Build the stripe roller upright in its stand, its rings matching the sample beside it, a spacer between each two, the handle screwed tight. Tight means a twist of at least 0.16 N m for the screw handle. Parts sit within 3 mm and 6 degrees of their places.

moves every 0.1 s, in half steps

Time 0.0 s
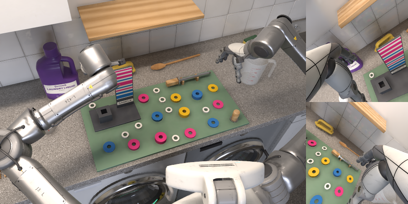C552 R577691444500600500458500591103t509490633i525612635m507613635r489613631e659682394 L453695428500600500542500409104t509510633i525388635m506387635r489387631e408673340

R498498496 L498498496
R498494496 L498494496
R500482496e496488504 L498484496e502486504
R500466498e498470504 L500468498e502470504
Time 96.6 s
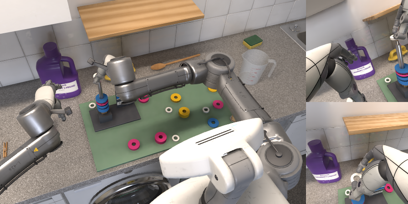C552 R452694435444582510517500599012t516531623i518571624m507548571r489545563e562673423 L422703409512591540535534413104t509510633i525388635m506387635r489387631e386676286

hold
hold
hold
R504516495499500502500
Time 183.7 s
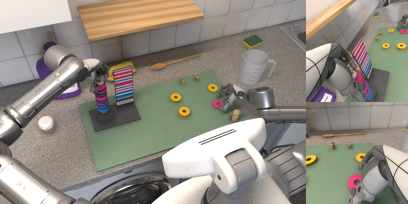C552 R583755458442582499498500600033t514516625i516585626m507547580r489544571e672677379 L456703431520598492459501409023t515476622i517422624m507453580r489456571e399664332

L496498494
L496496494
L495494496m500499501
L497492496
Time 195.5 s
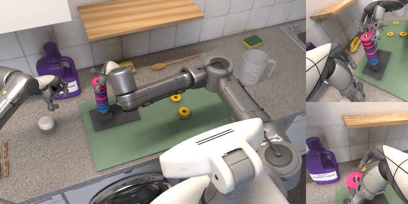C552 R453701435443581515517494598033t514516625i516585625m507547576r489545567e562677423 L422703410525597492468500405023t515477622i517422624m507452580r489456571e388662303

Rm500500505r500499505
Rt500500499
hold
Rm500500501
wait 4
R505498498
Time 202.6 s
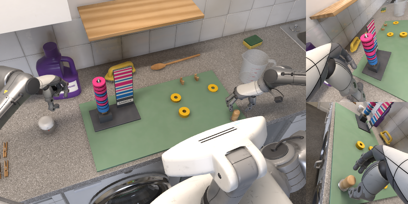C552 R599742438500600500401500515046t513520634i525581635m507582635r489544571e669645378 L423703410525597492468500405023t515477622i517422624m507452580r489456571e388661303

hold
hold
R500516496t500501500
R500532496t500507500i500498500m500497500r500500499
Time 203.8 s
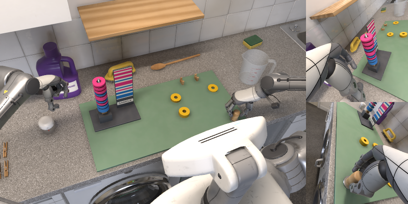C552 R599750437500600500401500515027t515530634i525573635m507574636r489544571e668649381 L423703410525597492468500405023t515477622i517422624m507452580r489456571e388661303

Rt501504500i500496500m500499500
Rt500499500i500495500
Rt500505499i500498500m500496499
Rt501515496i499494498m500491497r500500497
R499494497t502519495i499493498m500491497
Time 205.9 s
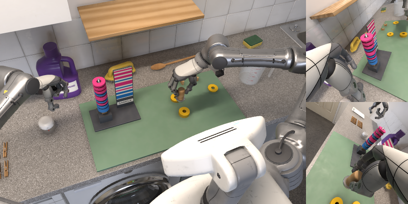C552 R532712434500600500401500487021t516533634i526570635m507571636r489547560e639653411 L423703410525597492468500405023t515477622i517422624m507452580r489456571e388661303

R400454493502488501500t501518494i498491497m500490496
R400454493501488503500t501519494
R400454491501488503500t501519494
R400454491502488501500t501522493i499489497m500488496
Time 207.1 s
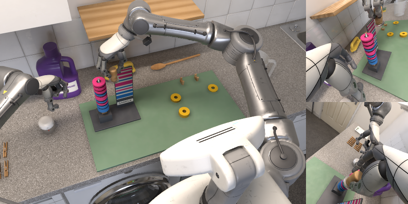C552 R466685432500600500408500461021t516533634i525570635m506571635r489547560e573646424 L422703410525597492468500405023t515477622i517422624m507452580r489456571e388661303

R421500514502492501500t501525491
R444510516502494501500t501525491
R474508512t501525491
R496500505t501525491
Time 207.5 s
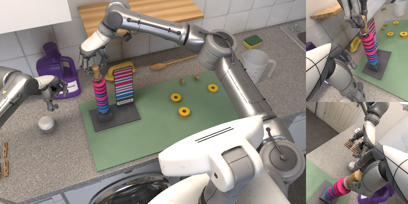C552 R452686435501600499410500456021t516533634i525570635m506571635r489547560e556648420 L422704410525596492468500405023t515477622i517422624m507452580r489456571e388661303

Rt501525491
Rt501525491
Rt501525491
Rt501525491
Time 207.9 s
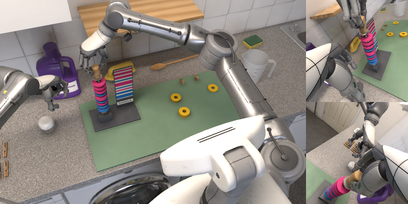C552 R453686435500600500410500456021t516533634i525570635m506571635r489547560e556648420 L423703410525597492468500405023t515477622i517422624m507452580r489456571e388661303

R505500498t501525491
R507498499500498500500t500525491
Rt500525491
Rt500525491
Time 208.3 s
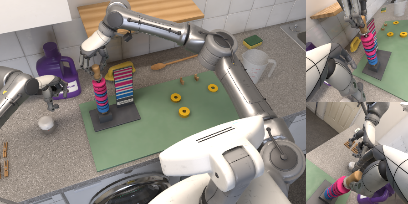C552 R453686435500600500410500456021t516533634i525570635m506571635r489547560e556648420 L422704410525597492468500405023t515477622i517422624m507452580r489456571e388661303

Rt500525491
Rt500525491
R506500496t500525491
R509502495499500502500t500525491
R511504496t500525491
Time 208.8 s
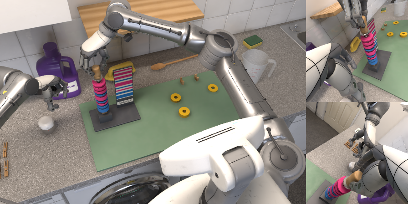C552 R453686435500600500410500456021t516533634i525570635m506571635r489547560e557648420 L422704410525597492468500405023t515477622i517422624m507452580r489456571e388661303

R508508497499500502500t500525491
R504510497t500525491
R504510497t500525491
R504506497t500525491
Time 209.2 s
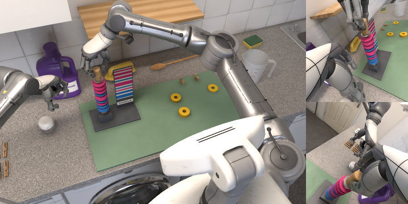C552 R454688435499600499410499456021t516533634i525570635m506571635r489547560e558650421 L423703410525597492468500405023t515477622i517422624m507452580r489456571e388661303

R504502497t500525491
Rt500525491
Rt499525491
Rt499525491
R504500497502524501500t501532486i498483494m500484493
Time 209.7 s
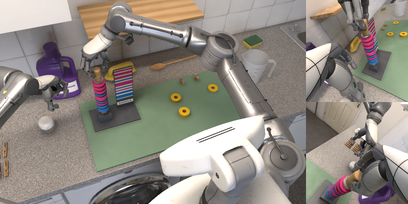C552 R454689435499600500410499457021t516533634i525570635m506571635r489547560e558650421 L422703410525597492468500405023t515477622i517422624m507452580r489456571e388661303

R504498497502564501500t501533486i498482494m500483493e545468508
R505498498502590501500t501535485i497481494m500482493
R504498495499598502500t501535485
R503500495501600503500t501535485
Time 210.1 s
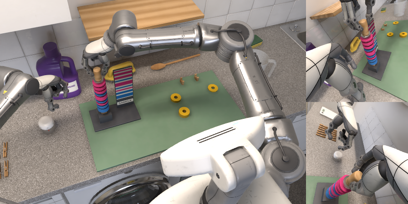C552 R454689434500600500402500520021t516533634i526569635m508571635r489547560e567641421 L423703409525597492468500405023t515477622i517422624m507452580r489456571e388661303

R500500496501606503500t501535484
R500500496502610501500t501535484e456458475
R500500496502612501500t501535484
R501500498502614501500t501535485
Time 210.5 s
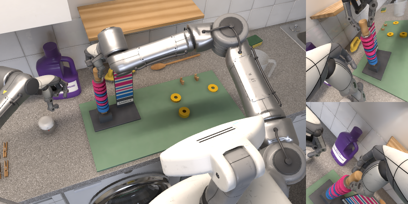C552 R453689434499600501446499584021t516533634i526569635m508571635r489547560e560631417 L422703410525597492468500405023t515477622i517422624m507452580r489456571e388661303

R501500498503614499500t501535485e398482450
R500500500501614498500t501535485
R500500500501614498500t501535485
R503498499502606496500t501535485e387518434
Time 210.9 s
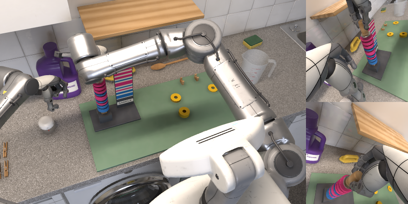C552 R453689434500600500525500597021t516533634i526569635m508571635r489547560e540630406 L422703409525597492468500405023t515477622i517422624m507452580r489456571e388661303

R504498497502566496500t501535484
R504498497503526499500t501535485
Rt501535485
Rt501535485
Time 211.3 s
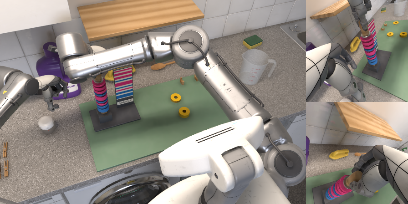C552 R453689434501600501544499590021t516533634i526569635m508571635r489547560e531630401 L423703410525597492468500405023t515477622i517422624m507452580r489456571e388661303

Rt501535485
Rt501535485
Rt500518494i498491497m499490496
Rt500499500i500499500m500499500
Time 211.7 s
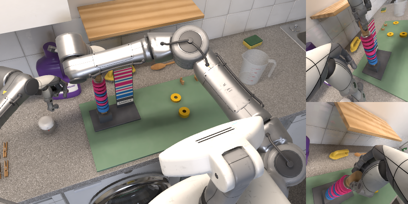C552 R452689434501600501543498590021t516533634i526570635m508571635r489547560e531631401 L422704409525597492468500405023t515477622i517422624m507452580r489456571e388661303

R504500500497476501500i500501500m500501500
R504500500491434500500
R507500499487402499500t500501500i500501500m500501500e585496553
R509496500487388499500t500500499i500501500m500501500
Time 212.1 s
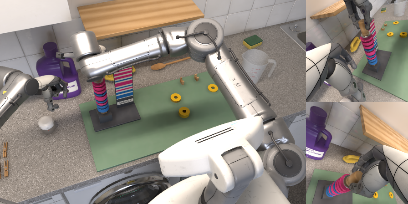C552 R453689434503600496494504600026t515530634i526572635m508573636r489547560e542629407 L422704410525597492468500405023t515477622i517422624m507452580r489456571e388661303

R507496499487388499500t499496500i500505500m500505500
R503498499486388496500t499494500i500506500r500498505e565526540
R500498500490388493500m500502500r500499505
R499496497491388491500t500498500i500501500r500499506
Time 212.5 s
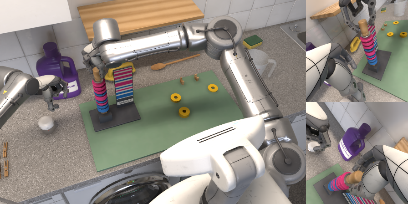C552 R453689434512599494430513571036t514525634i526577635m508577636r489545564e556633416 L423703410525597492468500405023t515477622i517422624m507452580r489456571e388661303

R501496498493388490500i500498500m499498499r500499506
R503498499495388491500
R504498497498388490500r500498504
R503498495501388489500e439534485
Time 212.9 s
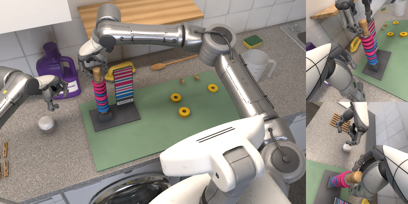C552 R454689435521598505402522498034t514525634i526575635m507576635r489544570e554641417 L423703410525597492468500405023t515477622i517422624m507452580r489456571e388661303

R501498494503386488500
R502498492505388489500
R504500491509388491500e418512457
R508498493510388493500e426504454
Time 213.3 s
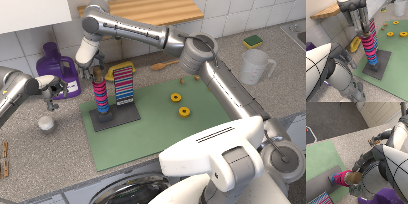C552 R453689435515595526437530429034t514525634i526575635m507576635r489543571e540645412 L422704410525597492468500405023t515477622i517422624m507452580r489456571e388661303

R511498492511388494500e436502457
R512498493512388497500e448504465
R513498495513388500500e466504478
R512498497513388501500e482504487
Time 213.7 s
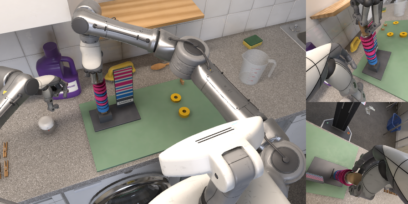C552 R453689434485592537518539410034t514525634i526575635m507576635r489543571e533645407 L422703410525597492468500405023t515477622i517422624m507452580r489456571e388661303

R512500499512388503500e495504496
R513500501511388505500e508490502
R511498501508414506500t500502500i500496500m500497500e511488505
R509496500504456502500t501504500i500495500m500496500
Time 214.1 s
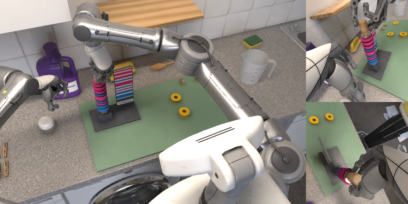C552 R454689434459588523569546444031t515526634i526573636m507574635r489543571e536644409 L423703410525597492468500405023t515477622i517422624m507452580r489456571e388661303

R505498498m500496501
R504500497500502500500t499500500i499499500m500501500
R502500496500528500500t501513497i498493498m500495498r500501498
R501498494500572500500t502526492i498487496m500489495r500500497
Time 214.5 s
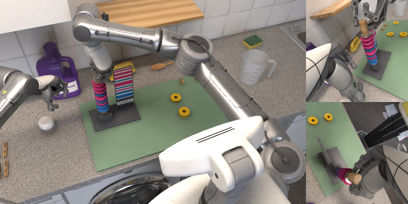C552 R454689434463589528562546436027t515528634i525571635m507572635r489544570e536644409 L422704410525597492468500405023t515477622i517422624m507452580r489456571e388661303

R497498492500604500500t503532488i498484494m500486494r500500497e492494489
R495498491502614501500t503530489i498485495r500500497
R494498495502614501500t503530490i498485496m499485495r500500497
R495498497501614503500t502528491r500500497e495492496
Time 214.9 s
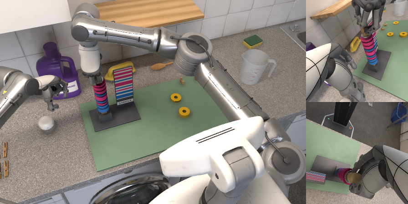C552 R453689434492589545504546411026t515529634i526570635m507572635r489544567e535642408 L423703409525597492468500405023t515477622i517422624m507452580r489456571e388661303

R496498500501614503500t502526491i498486496m499486495r500501497
R495498502504614502500t501522493i498489496m500489496r500501497
R496498505504614502500t501518495i498491497m500491497r500501497e494488493
R497498505504614502500t501515496i498492498m500493498r500501497
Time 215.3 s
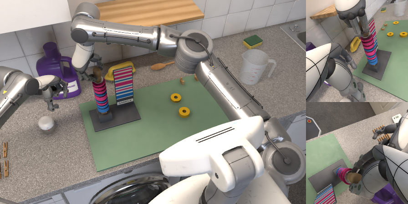C552 R452689434532589533430546445026t515529634i526570635m506572635r489545562e535639407 L422704410525597492468500405023t515477622i517422624m507452580r489456571e388661303

R499498506502614501500t500514496i498493498
R501498507502614501500t500513497r500501499e492486489
R505498509503614499500t500514496r500501499
R507498510503614499500t501518495i499491498m500492497
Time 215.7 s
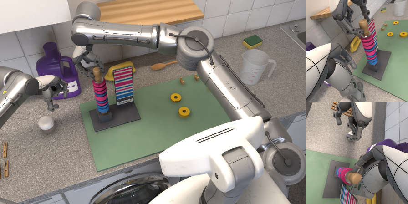C552 R452689435547588498413546516026t515528634i526570635m506572635r489546560e535636406 L422704410525597492468500405023t515477622i517422624m507452580r489456571e388661303

R507498508503614499500t501519495m500491497e489484486
R510498507503616499500t501520494i498490497e487482485
R511498505503616499500t501520494e485486484
R514498504500614500500t501519495e483488485
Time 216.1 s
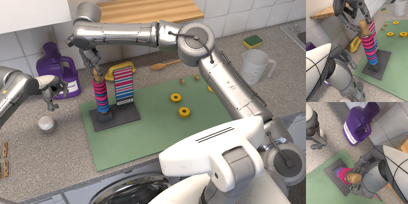C552 R453689435530589464454546576026t515528634i526570635m506572635r489546560e535631404 L422704410525597492468500405023t515477622i517422624m507452580r489456571e388661303

R512498503500588500500t501519495
R509498500501544498500t501520495
Rt501519495
R504498497t500519495
